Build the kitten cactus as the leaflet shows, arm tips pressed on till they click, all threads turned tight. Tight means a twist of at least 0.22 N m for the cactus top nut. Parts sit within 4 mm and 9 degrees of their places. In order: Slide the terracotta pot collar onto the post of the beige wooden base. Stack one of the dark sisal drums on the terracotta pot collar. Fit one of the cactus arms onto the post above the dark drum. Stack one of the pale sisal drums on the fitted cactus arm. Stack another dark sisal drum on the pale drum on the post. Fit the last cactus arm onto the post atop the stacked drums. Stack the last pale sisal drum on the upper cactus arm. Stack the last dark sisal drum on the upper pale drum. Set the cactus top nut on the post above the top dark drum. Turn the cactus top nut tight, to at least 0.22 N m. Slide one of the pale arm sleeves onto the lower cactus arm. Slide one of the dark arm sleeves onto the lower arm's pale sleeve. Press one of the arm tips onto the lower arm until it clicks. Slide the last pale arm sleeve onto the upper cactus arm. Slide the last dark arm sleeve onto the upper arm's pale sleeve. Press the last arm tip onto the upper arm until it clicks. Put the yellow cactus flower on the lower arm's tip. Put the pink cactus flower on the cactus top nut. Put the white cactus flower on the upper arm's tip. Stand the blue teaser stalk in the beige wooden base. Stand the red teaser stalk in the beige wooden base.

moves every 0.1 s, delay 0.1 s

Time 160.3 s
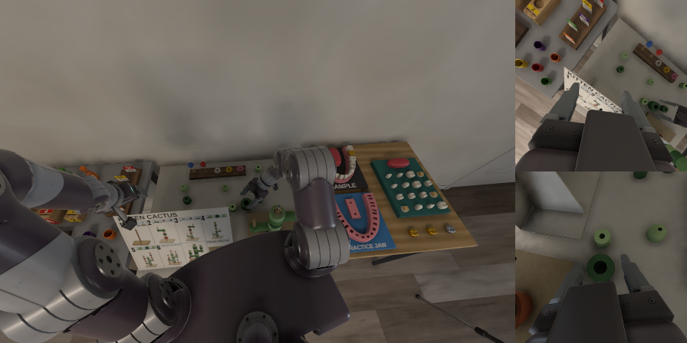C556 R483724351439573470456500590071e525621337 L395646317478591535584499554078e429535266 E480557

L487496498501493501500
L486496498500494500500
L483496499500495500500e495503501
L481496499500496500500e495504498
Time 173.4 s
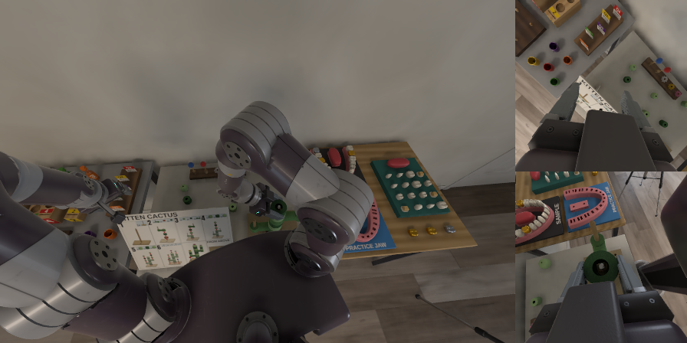C556 R520664316569572498499498400056e499557303 L384645317473591532576500565078e426535267 E480557

R502500500
hold
R502500500500500501522
hold
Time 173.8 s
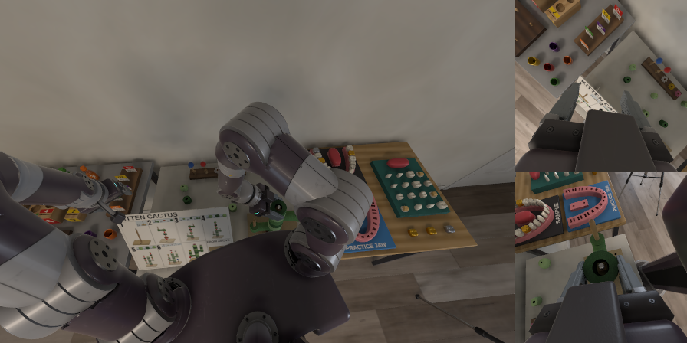C556 R520664316569572499499499400057e498557304 L384645317473591532576500565078e426535268 E480557

hold
hold
hold
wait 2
R492490499
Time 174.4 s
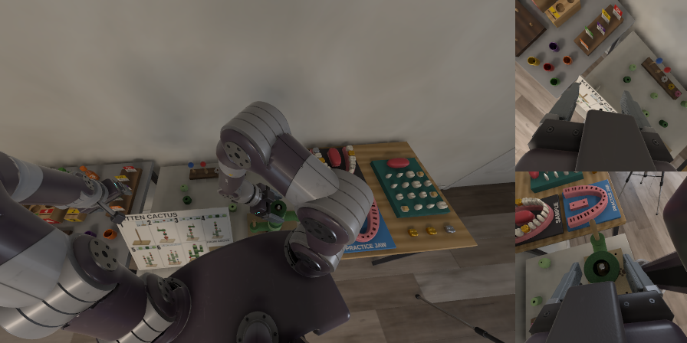C556 R520664316568573498499499400078e499557303 L384645317473591532576500565078e426535267 E480557

R483481500500499500500
R479478501501496501500
R479479501503491503500
R482482502504487505500
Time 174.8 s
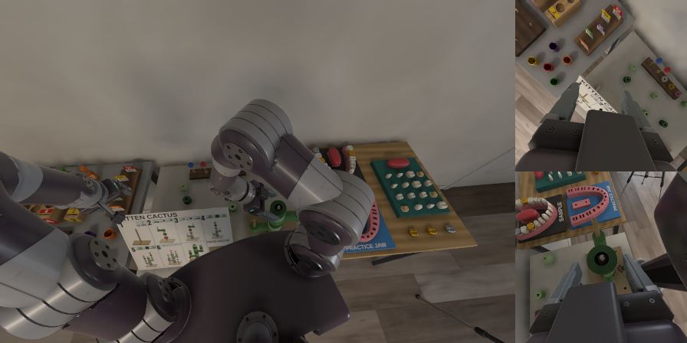C556 R514658317568573501502499400078e499553300 L384645317473591532576500565078e426535267 E480557

R486487503505484506500
R488490504505483507500
R487490506504483507500
R488493517504484508500
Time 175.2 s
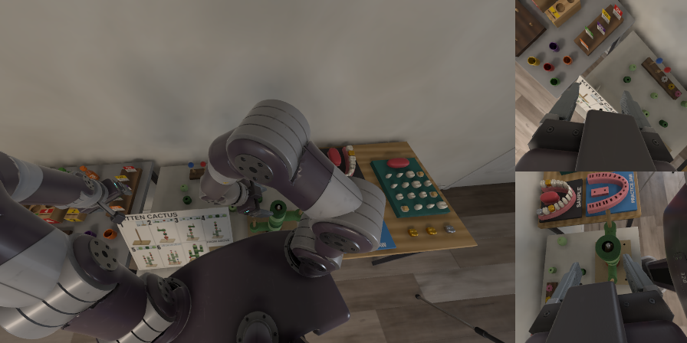C556 R506652318559578521525507403078e504547291 L384645317473591532576500565078e426536268 E480557

R492499529505485508500e510493501
R503509539504487508500e507498511
R514519543502489507500e507505519
R523525543499491506500
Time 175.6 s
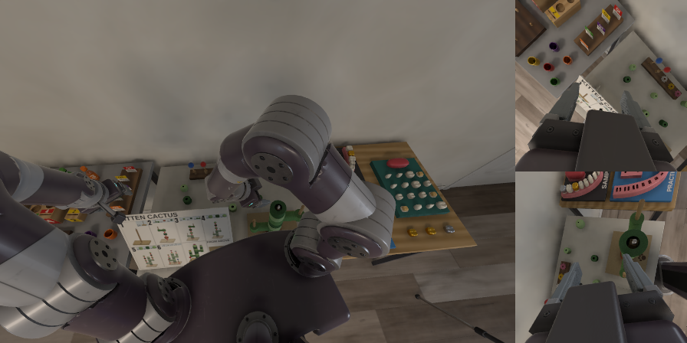C556 R503653330543582537544517412078e509545291 L384645317473591532576500565078e426536268 E480557

R525526540497493507500
R526527539496495509500
R526527538496496510500
R527527538496495510500
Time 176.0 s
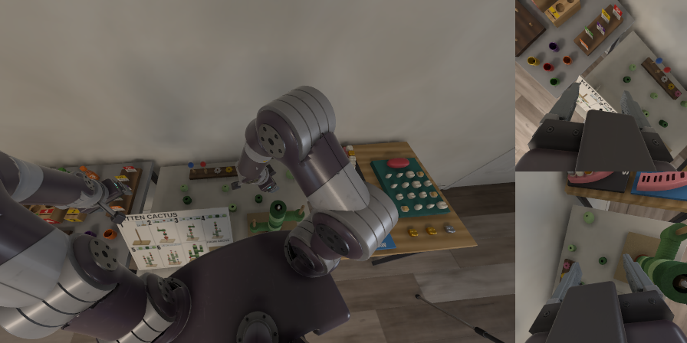C556 R512664348529588537551518416078e513550303 L384645317473591532576500565078e426536268 E480557

R527527538495494511500
R526527538496493511500
R526527539496491511500
R526526539496489510500
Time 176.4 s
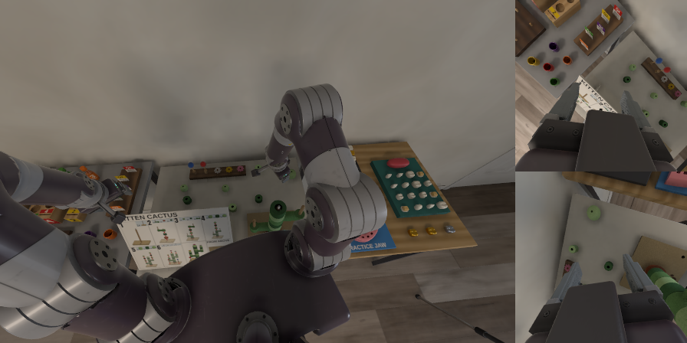C556 R523676364511594531556520419078e523558319 L384645317473591532576500565078e426536267 E480557

R526526539497486508500
R526527538497484506500
R524527535497483505500
R521528530497483502500
